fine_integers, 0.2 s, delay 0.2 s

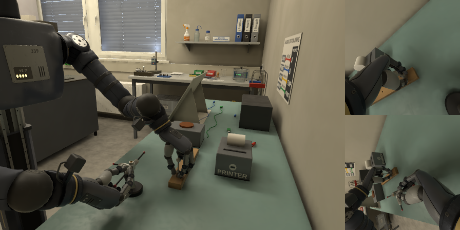R 532 -45 929, -15 99 0, 70 11 -71, 4, tips 14 36 124, 24 54 125, 5 56 123, -10 43 56, -22 42 51. L 625 87 888, 0 0 -100, -99 -12 0, 8, tips 15 -34 124, 24 -57 126, 7 -57 125, -10 -40 66, -21 -39 59. Camera 853 -439 1244, -41 86 -29, 90 44 2
53191,-4537,92925,-14202,-7210,-4970,385,1399,3633,12416,2355,5435,12507,509,5600,12338,-969,4327,5555,-2200,4154,5085,62500,8676,88790,-23506,20810,41,810,1499,-3379,12421,2392,-5658,12602,663,-5721,12546,-959,-4037,6583,-2148,-3945,5943

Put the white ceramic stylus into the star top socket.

53193,-4593,92645,-14235,-7206,-4942,0,1500,4993,11994,2295,4998,12314,512,5253,12153,-979,4350,5539,-2166,4155,5085,62521,8674,89100,-23515,20803,48,0,1587,-4466,12061,2229,-4987,12329,573,-5184,12300,-959,-4037,6283,-2148,-3945,5742
